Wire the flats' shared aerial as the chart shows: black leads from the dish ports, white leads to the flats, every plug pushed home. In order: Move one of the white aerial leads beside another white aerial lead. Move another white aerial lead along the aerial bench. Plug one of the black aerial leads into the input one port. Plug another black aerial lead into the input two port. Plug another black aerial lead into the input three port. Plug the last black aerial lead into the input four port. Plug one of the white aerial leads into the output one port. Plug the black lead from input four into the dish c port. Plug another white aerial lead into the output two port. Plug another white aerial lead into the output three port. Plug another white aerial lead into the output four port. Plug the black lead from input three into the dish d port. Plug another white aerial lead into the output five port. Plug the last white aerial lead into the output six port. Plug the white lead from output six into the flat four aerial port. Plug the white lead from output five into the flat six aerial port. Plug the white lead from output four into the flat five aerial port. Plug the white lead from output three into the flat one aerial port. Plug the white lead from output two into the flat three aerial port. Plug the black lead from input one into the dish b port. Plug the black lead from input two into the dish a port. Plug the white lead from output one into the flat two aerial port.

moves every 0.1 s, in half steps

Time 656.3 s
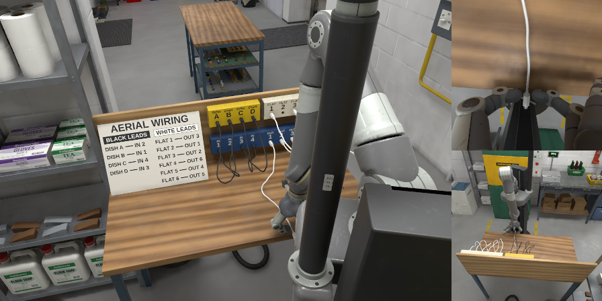C536 R549731447499600507597500524017t500479658i530625657m500519660r470625657e562564449

R500514500e516518517
R500504500
hold
hold
R499492504
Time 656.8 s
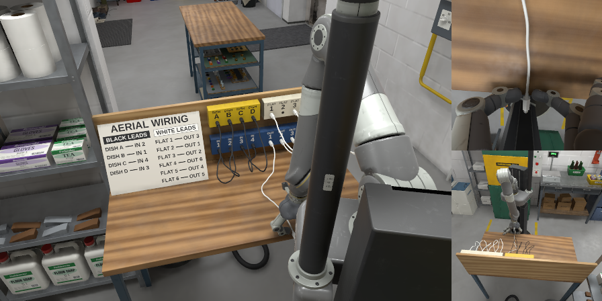C536 R549733447498600507597500524017t500479658i530625657m500519660r470625657e564566451

R498488509
R499492506
hold
hold
hold
Rt500506500m500495500
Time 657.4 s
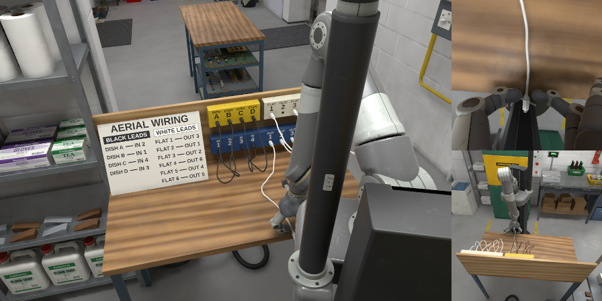C536 R549731448498600507597500524017t500479658i530625657m500519660r470625657e563564450

hold
Rt500506500m500495500
Rt500504500m500495500
Rt500503500m500495500
Rt500503500m500495500
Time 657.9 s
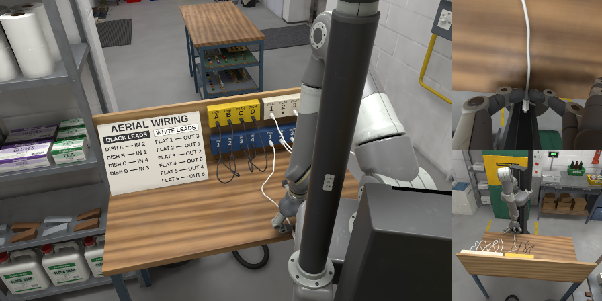C536 R549731448498600507597500524004t500485658i530625657m500512660r470625657e563564450

Rt500504500m500495500
Rt500504500m500496500
R500494500t500504500
R500486500t500503498i500499501m500494497r500499501
R500476500498500498500t500502498i500496504m500495497r500495504
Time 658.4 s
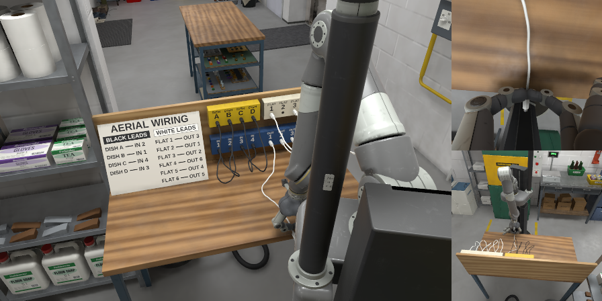C536 R549729448498600507597500524000t500489659i530624657m500509661r470625657e563563448

R502466500494500499500i500494505r500494505
R500462500491500498500i500494505m500496498r500494505
R500466500491500498500i500496504r500493505
R498476502493500497500i500495504r500493505
R500488502t500501499i500497502m500497498r500494504
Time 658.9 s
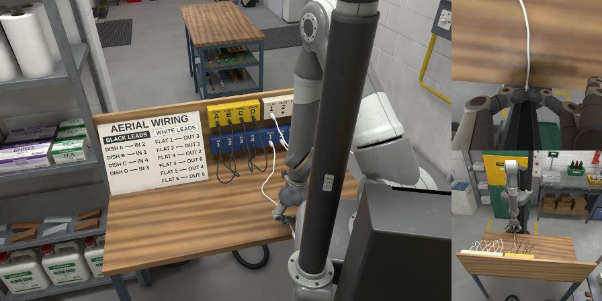C536 R549721448500600501597500524000t500488658i530618663m500508660r470615665e553553437

Ri500499500r500496503
Rr500497502
Ri500505496
R500510500500500498500t500501499
R500526500501500494500
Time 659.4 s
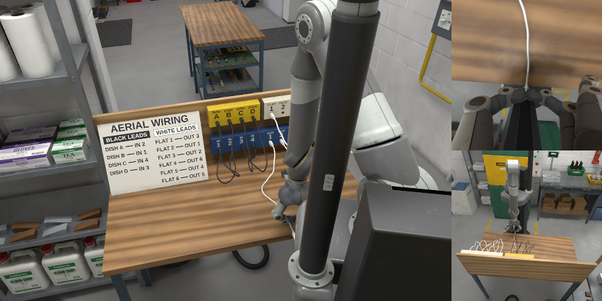C536 R549721448500600500597499524000t500488658i530611668m500508660r470611668e550554436

R498536500502500491500
R498534498502500491500
R500526498503500493500m500498499
R500522498t500501499
R500516500
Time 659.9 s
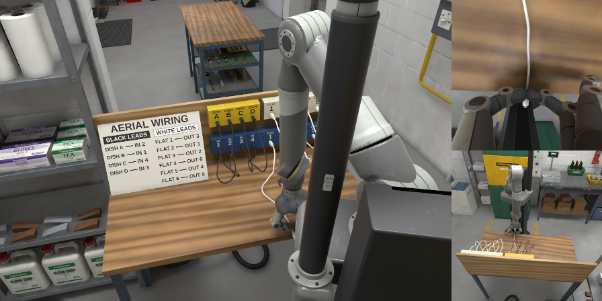C536 R549729448507600502597493523000t500488658i530612667m500508660r470610668e543562440

hold
hold
R500498500
hold
Rt500500499i500503497m500499499r500501499
Rt500496500i500508494m500505500r500507495
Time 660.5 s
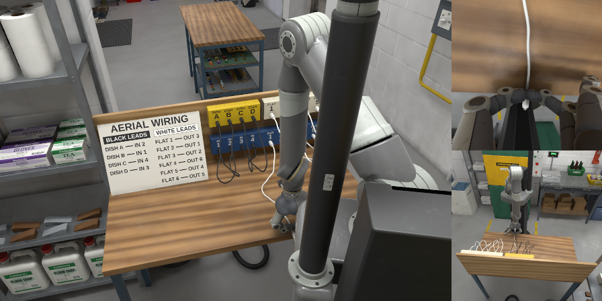C536 R549730448507600502597493523000t500487657i530612667m500508660r470610668e543563441

Rt500491500m500511500r500512491
Rt500490501i500509493m500512500r500511492
Rt500493500r500509493
Rt500497500i500505496
Rt500499500i500505495m500501500
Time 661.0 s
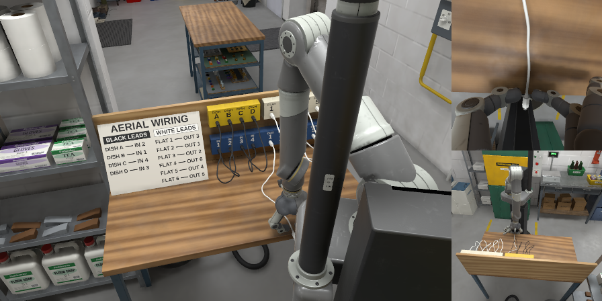C536 R549730448507600502597493523019t500478657i530621660m500520660r470625657e543563441

Ri500504496
Ri500504496
Rt500501500m500499500
R500488500500500502500
R500464500499500504500
R502442500497500507500
R502426498497500507500
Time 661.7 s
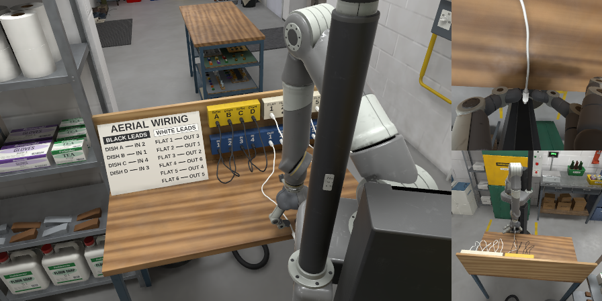C536 R549723448504600501597496524017t500479657i530621660m500519660r470625657e546556436

R502430500499500506500
R500446500499500504500
R500466500496500503500
hold
hold
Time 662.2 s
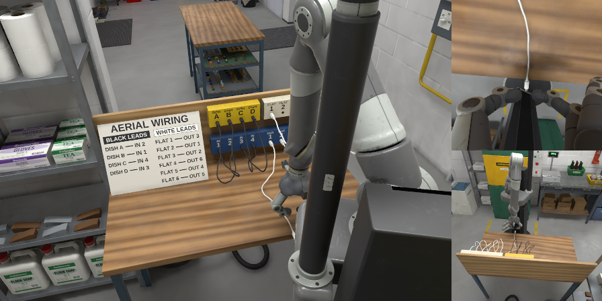C536 R548710448500600500597500524017t500479657i530621660m500519660r470625657e547545423

hold
hold
R502516500504500501500
R502534500508502500500
R504540499509502502500i500505496
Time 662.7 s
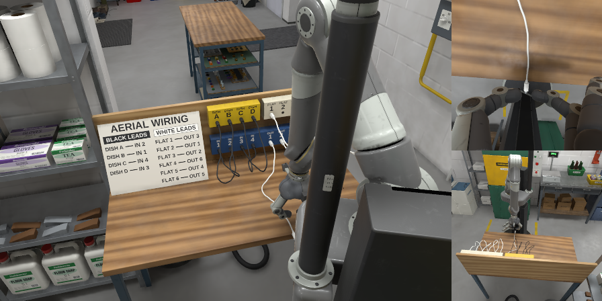C536 R549714448500600503597499523017t500479657i530621660m500519660r470625657e550548429

R502538498507500503500e573532571
R500536500507500503500
R500536500507500503500i500501499
R498534500507502503500
R498534500505502503500
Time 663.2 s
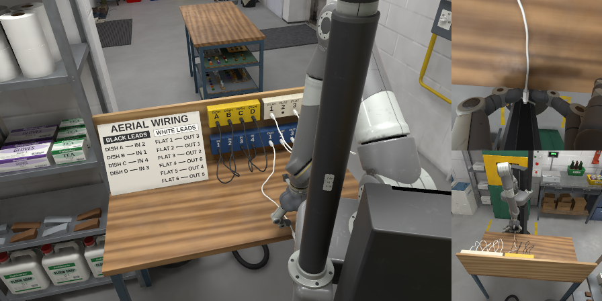C536 R549725448499600509597499522017t500479658i530625656m500519660r470625657e566558446

R500534500
R500532498502500502500
R500520498
R500508500
hold
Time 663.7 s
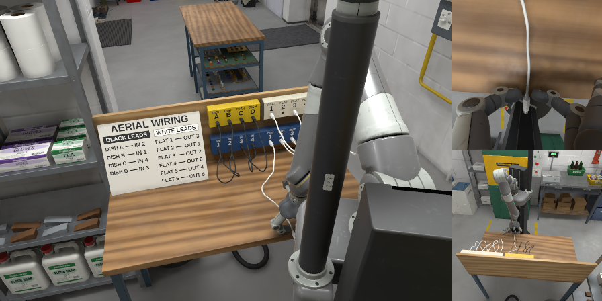C536 R549732448498599510597500522017t500479658i530625656m500519660r470625657e570567453

hold
hold
R500496500t500505500m500495500
R500494502
hold
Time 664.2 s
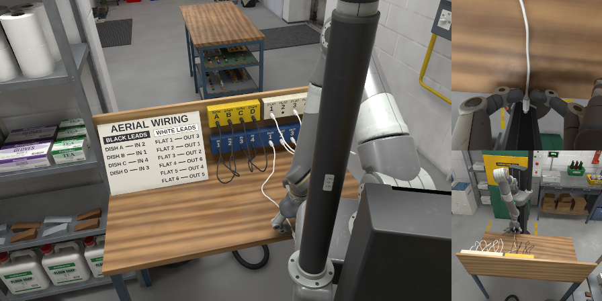C536 R549731448498599510598500522010t500482658i530625656m500515660r470625657e570566452

Rt500504500m500495500
Rm500495500
Rt500503500
Rt500504500m500495500
Rt500504500m500496500
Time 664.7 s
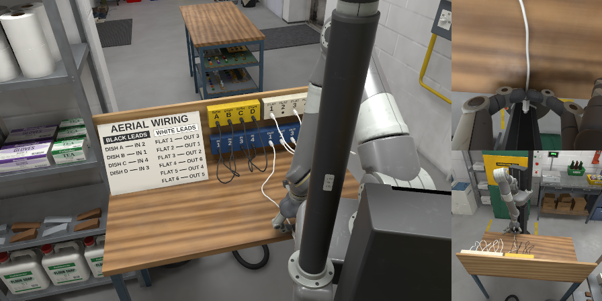C536 R549731448498599510598500522000t500486658i530625656m500509660r470625657e570566452

Rt500504500
Rt500501500m500499500
Rt500501499i500497503m500496498r500498502
Rt500501499i500494505r500495504
Ri500494506r500494505
Ri500495504r500495504
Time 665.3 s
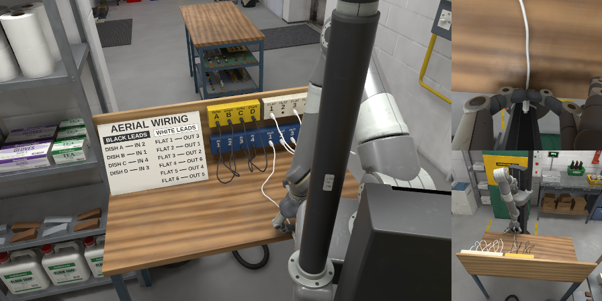C536 R549731448498599510598500522000t500488658i530620661m500508660r470620661e570566452

R498494509t500502499i500495504r500493505
R494490522i500497502r500493505
R492488532r500494505
R491488538r500496503
R493482534496500499500i500504497r500497502
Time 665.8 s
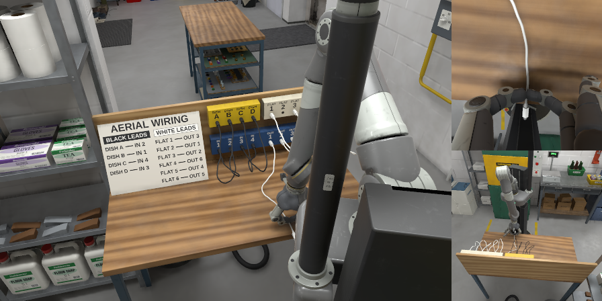C536 R547728455498599510598500522000t500488658i530612668m500508660r470612667e566562449

R494476530491500498500r500500499
R494474520491500498500r500499500
R496474509491500498500
R499476504491500498500t500501499
R500480502491500498500
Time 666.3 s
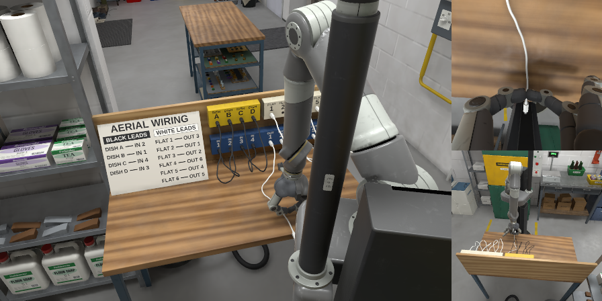C536 R546721459499600501598501522000t500488658i530614666m500508660r470611667e546556436

R500490500495498497500m500498499
hold
hold
hold
Rt500500499i500503497r500501500
Rt500497499i500505496m500503499r500505497
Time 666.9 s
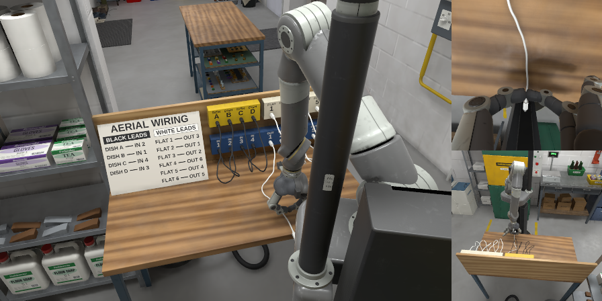C536 R546720459500600500597500523000t500487658i530614666m500507660r470611667e541556433

Rt500493500i500509492m500509500r500511492
Rt500491501i500510492m500512501r500512490
Rt500493501i500509492m500510501
Rt500497500i500508493m500505500
Rt500499500i500505496
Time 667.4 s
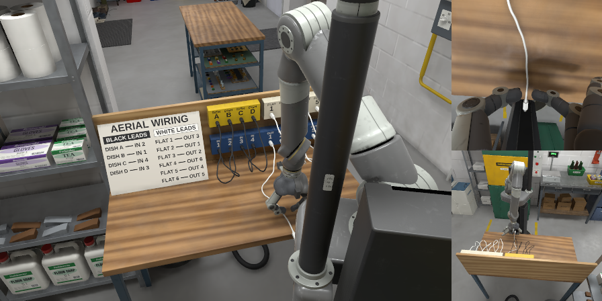C536 R546720459500600500597500523017t500479658i530623659m500519660r470624657e541556433

hold
R502508500i500501499
R501526496
R501540494500498500500
R501540496
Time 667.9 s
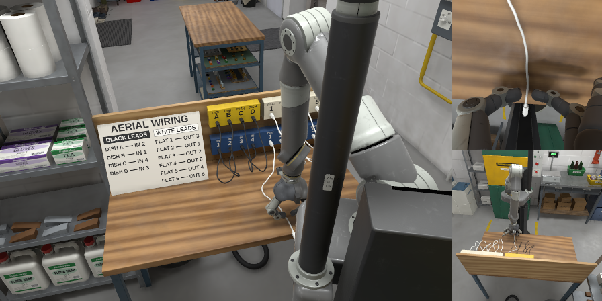C536 R546727458500600500597500523017t500479658i530625657m500519660r470624657e543560438

R500534498
R500528498
R500520500
R500510500
hold
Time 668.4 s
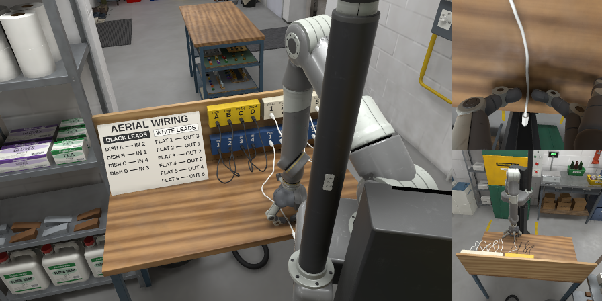C536 R546732458500600500597500523017t500479658i530625657m500519660r470624657e547565445

hold
Rt500503500m500498500
Rt500505500m500495500
Rt500505500
Rt500504500m500495500
Rt500504500m500495500
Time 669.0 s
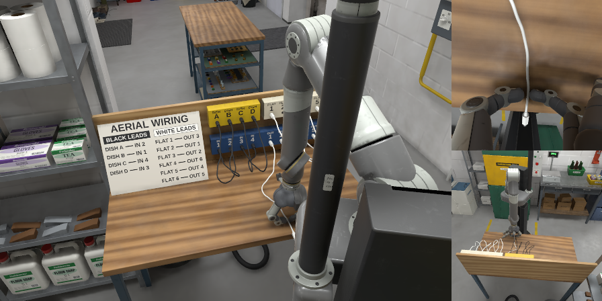C536 R546732458500600500597500523008t500483658i530625657m500515660r470624657e548565445

Rm500495500
Rt500504500m500495500
Rt500504500m500495500
Rt500505500m500495500
R500490500t500505500m500495500
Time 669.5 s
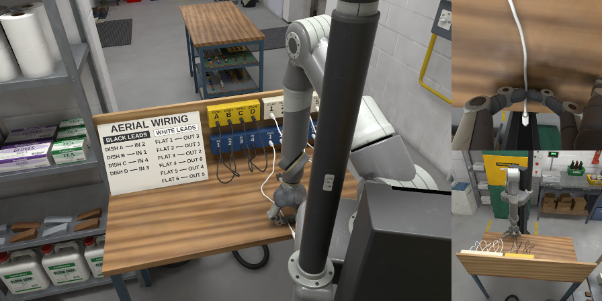C536 R546732458500600500597500523000t500488659i530625657m500509661r470624657e548565445

R500476500t500505499m500494499
R499472504t500503497m500495497r500500501
R499478515t500509493i500496503m500486491r500497503e467488470
R496488529t500514490i500493506m500479485r500493506
R492500540t500516489i500493506m500476483r500493506
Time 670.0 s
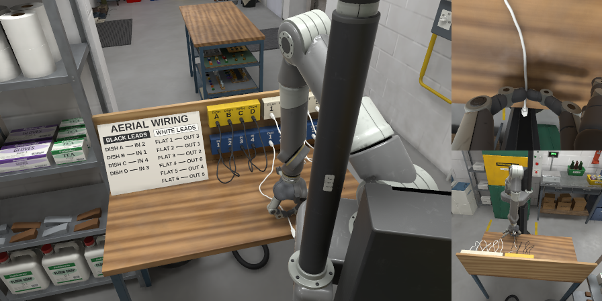C536 R546727461500600500597500523000t500488660i530621660m500508661r470622659e541561439

R492506544i500492506r500492506
R493506546i500492506r500492506
R492508540i500492506r500492506
R492510532i500492505r500492505
R498516519i500492505r500492505
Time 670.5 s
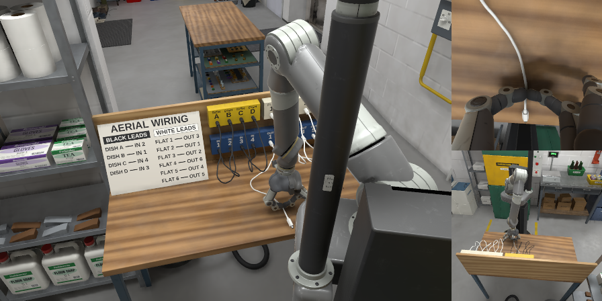C536 R544729473500600500597500523000t500488660i530610669m500508661r470610668e535567439

R499520506i500492505r500492505
R500516500i500492505r500492505
Ri500492504r500492505
Ri500494503
hold
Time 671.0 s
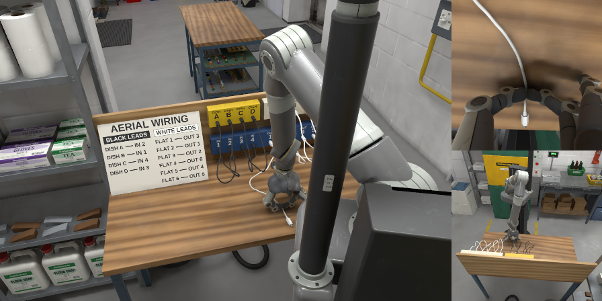C536 R544731474503600501597497523000t500488660i530605671m500508661r470606671e532570440

Ri500492504r500494503
Ri500494503m500477484r500495503
Rt500511491i500498501m500482487r500499500
Rt500501495i500508495m500496494r500509494
Rt500492498i500511493m500509498r500511492
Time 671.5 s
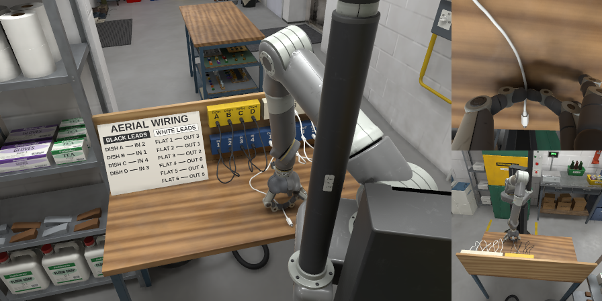C536 R544732474503600501597497523000t500488659i530607670m500508661r470607670e532570439

Rt500491499i500512492m500511499r500511493
Rt500490500i500511492m500512501r500511492
Rt500495500i500512490m500506501r500510492
Rt500498500i500507494
Ri500503497r500503497
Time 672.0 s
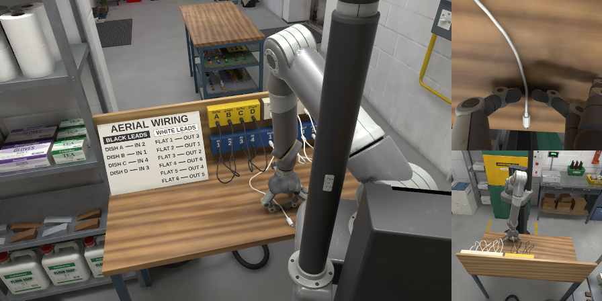C536 R543732473500600500597500523017t500479657i530625657m500519660r470624658e535570441

hold
R500498500
R500480498
R503458493
R509452472
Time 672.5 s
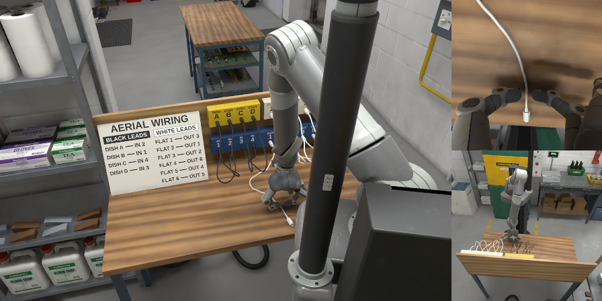C536 R544727473500600500597500523017t500479658i530625657m500519660r470624657e535566438

R512460447
R513472444
R511482455
R507490474
R502496491
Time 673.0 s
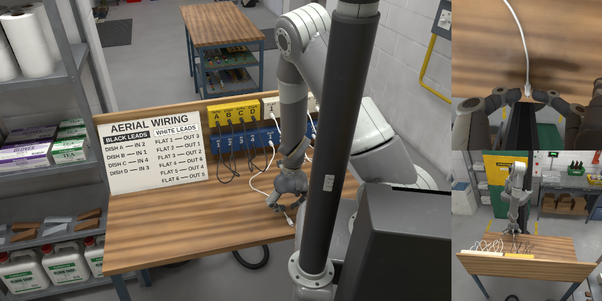C536 R546720461500600501597500523017t500479658i530625657m500519660r470625657e540556432

hold
hold
R501516504500496500500
R501532506500492500500
R500534508500492500500
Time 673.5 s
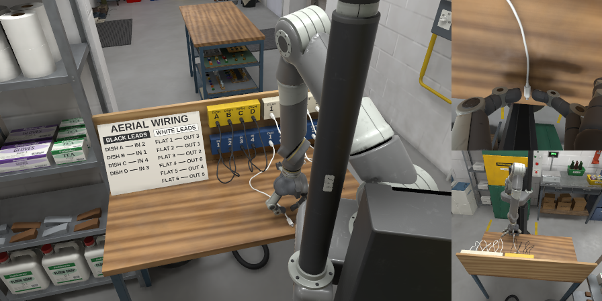C536 R546723462500600500596500526017t500479658i530625657m500519660r470625657e540559436

R499528506500494500500
R500526502
R500526500
R500522502
R500518500
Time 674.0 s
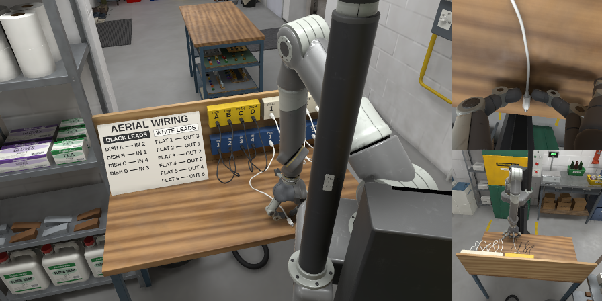C536 R546731462500600500596500529017t500479658i530625657m500519660r470625657e543565442

R500510500
hold
hold
R502500500
hold
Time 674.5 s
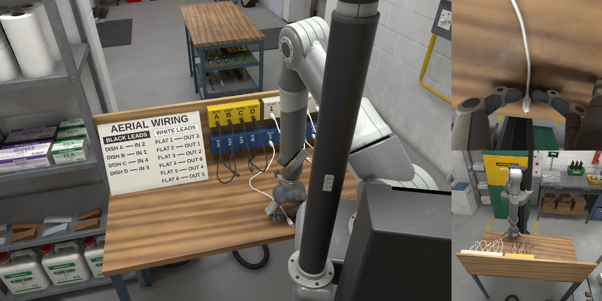C536 R546732462500600500596500529017t500479658i530625657m500519660r470625657e544566444

Rt500505500m500495500
hold
Rm500495500
Rt500504500m500495500
Rm500495500
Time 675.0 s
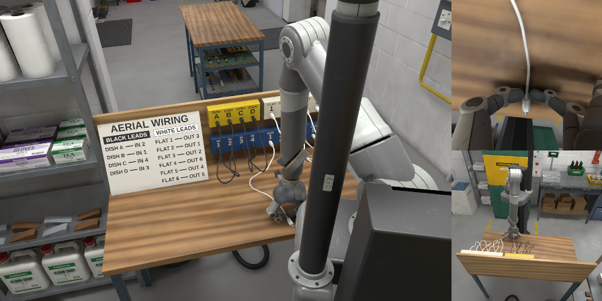C536 R546732462500600500596500529007t500483658i530625657m500514660r470625657e544566444

Rt500503500m500495500
Rt500504500m500495500
Rt500504500m500496500
R500496500t500500499m500499500
R500488500t500503498i500497502m500494497r500498502
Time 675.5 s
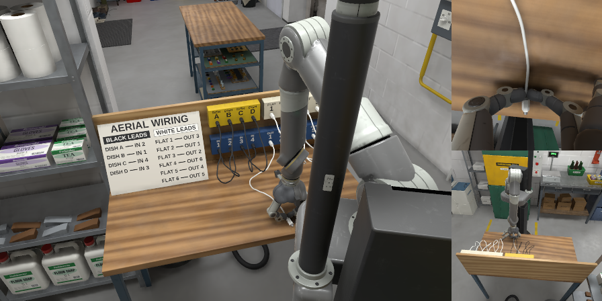C536 R546732463500600500596500529000t500486659i530625657m500510661r470625657e544566444

R500476500i500495504r500495504
R500464500i500494505r500494505
R500460500r500495504
R500464498i500496503r500496503
R500476498
